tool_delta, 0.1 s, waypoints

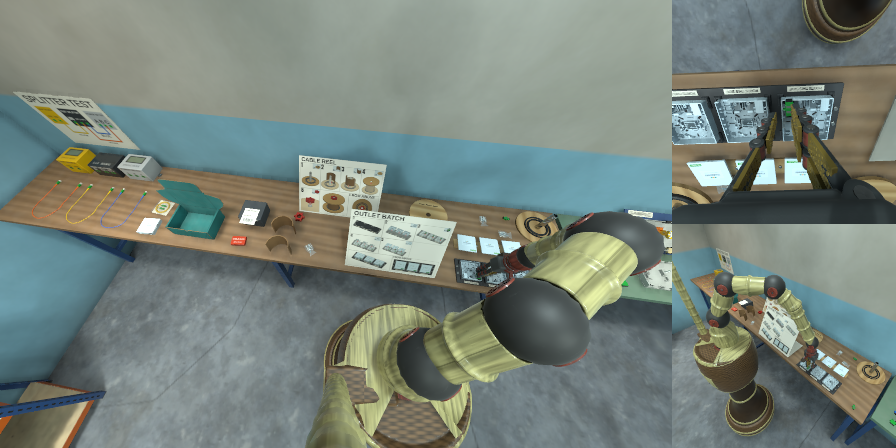R 661 982 313, 2 99 11, -99 0 15, 24. Base. Camera 1883, 0 87 50, 100 0 0

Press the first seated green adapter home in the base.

R494491504500491500500 B500500500
